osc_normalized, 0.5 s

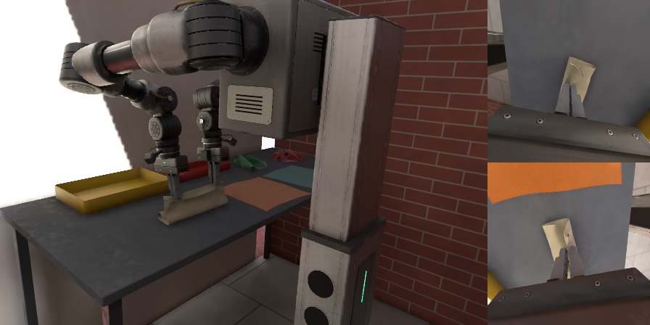R 394 -85 88, -16 5 -99, -99 0 16, 6. L 394 84 83, -16 -5 -99, 99 -1 -16, 2. Base. Camera -392 718 448, 62 -75 -25, -76 -64 4

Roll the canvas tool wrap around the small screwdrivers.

[0.187, 0.000, -0.061, 0.005, 0.138, 0.000, 0.87, 0.173, 0.002, -0.059, -0.002, 0.144, 0.001, 0.97, 0.000, 0.000, 0.000]
